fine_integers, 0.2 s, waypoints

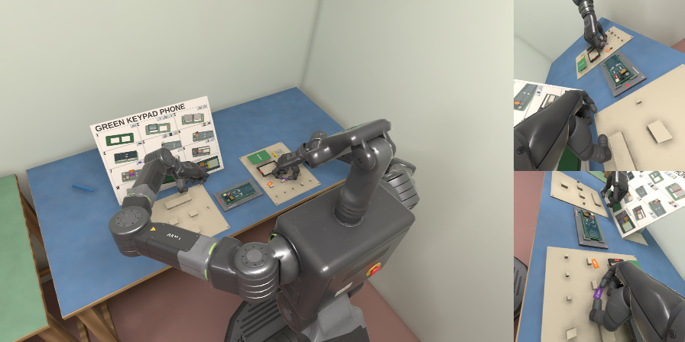R 424 -209 -4, -9 2 -100, 60 80 -4, 10, tips 17 29 106, 18 65 107, 7 44 69, -9 40 61, -21 39 56. L 533 144 32, 0 0 -100, -9 100 0, 29, tips 16 -16 107, 16 -78 108, 6 -44 74, -10 -40 66, -22 -39 60. Base. Camera -212 437 1015, 53 -41 -74, -54 -84 9
42433,-20921,-447,-9641,-28970,164,1040,1741,2879,10645,1759,6473,10703,653,4365,6908,-950,4043,6138,-2093,3946,5576,53261,14401,3196,1354,-31373,7,2947,1560,-1626,10678,1615,-7792,10794,624,-4353,7377,-999,-4015,6600,-2166,-3919,5964,0,0,0

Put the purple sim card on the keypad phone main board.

42429,-20942,-461,-9635,-28959,214,0,1734,3235,10546,1760,6139,10634,653,4363,6711,-952,4046,5920,-2084,3943,5431,53267,14381,3203,1357,-31375,3,2981,1540,-1691,10662,1571,-7744,10788,626,-4313,7358,-1000,-4014,6606,-2137,-3884,5936,8,-16,1
